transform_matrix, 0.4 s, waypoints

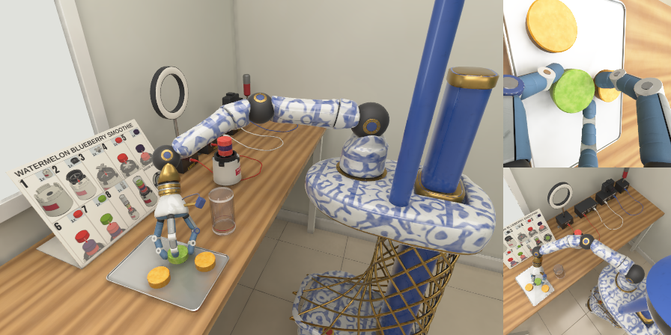R 436 511 45, -39 49 -78, 44 84 31, 44, tips 0 -39 147, 17 10 143, -26 19 146. Base. Camera 2 920 585, 40 -79 -47, -90 -44 -3
matrix: -0.812 0.438 -0.387 0.436 0.221 0.843 0.490 0.511 0.541 0.312 -0.781 0.045; gripper: 0.044; thumb: 0.000 -0.039 0.147; index: 0.017 0.010 0.143; middle: -0.026 0.019 0.146
base: 0.000 0.000 0.000

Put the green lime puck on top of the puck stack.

matrix: -0.768 0.568 -0.296 0.444 0.393 0.783 0.483 0.482 0.506 0.254 -0.824 0.116; gripper: 0.036; thumb: 0.000 -0.036 0.146; index: 0.025 0.015 0.145; middle: -0.026 0.013 0.146
